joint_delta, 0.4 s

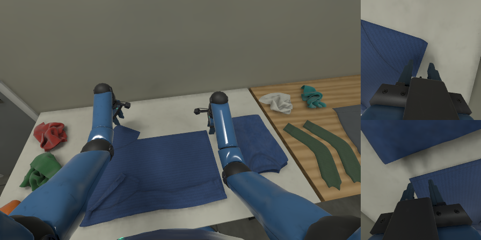R joints -5 30 78 0 -107 93, 606 -168 907, 1 0 -100, -100 -4 -1, 40. L joints 13 43 53 1 -95 62, 668 348 907, 3 -2 -100, 97 -26 4, 40. Torso joints 705. Base. Head 0 52. Camera 106 0 1624, 62 0 -79, 0 -100 0

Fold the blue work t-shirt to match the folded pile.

R477538437500519457500 L521540428488518411500 B500500500
